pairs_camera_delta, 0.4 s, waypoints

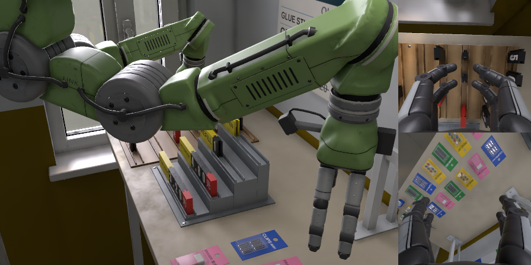R 193 109 599, 2 89 46, 39 -43 81, 126, tips 18 -74 147, 18 74 147, -18 74 147, -18 -74 147. L -28 -78 1263, -9 73 68, 94 -17 31, 29, tips 19 22 147, 18 -22 146, -18 -22 146, -18 22 146. Base. Camera 1429, -2 -89 -46

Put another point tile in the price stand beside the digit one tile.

R: position x=+0 y=+0 z=+0 middle middle_x=+0 middle_y=+0 middle_z=+0 | L: position x=-1 y=+3 z=+6 rotation rx=+0.3 ry=+0.1 rz=-0.2 grip=-1 thumb thumb_x=+0 thumb_y=+0 thumb_z=+0 index index_x=+0 index_y=+0 index_z=+0 middle middle_x=+0 middle_y=+0 middle_z=+0 ring ring_x=+0 ring_y=-1 ring_z=+0 | base forward=+0 left=+0 turn_left=+0.0
